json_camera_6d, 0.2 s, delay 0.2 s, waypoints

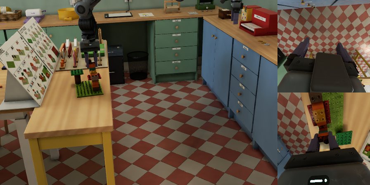R -237 -141 1627, 6 93 36, -97 13 -18, 31. L 635 -476 2134, 4 92 40, -13 40 -91, 94. Base. Camera 1389, -4 -92 -40
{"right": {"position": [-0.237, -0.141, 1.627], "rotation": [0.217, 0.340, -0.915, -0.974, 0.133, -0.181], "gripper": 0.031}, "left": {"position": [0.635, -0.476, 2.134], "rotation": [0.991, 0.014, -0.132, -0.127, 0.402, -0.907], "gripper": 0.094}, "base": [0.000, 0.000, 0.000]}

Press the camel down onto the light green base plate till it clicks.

{"right": {"position": [-0.237, -0.141, 1.627], "rotation": [0.215, 0.341, -0.915, -0.975, 0.130, -0.181], "gripper": 0.044}, "left": {"position": [0.635, -0.476, 2.134], "rotation": [0.991, 0.014, -0.132, -0.127, 0.402, -0.907], "gripper": 0.094}, "base": [0.001, 0.000, 0.000]}
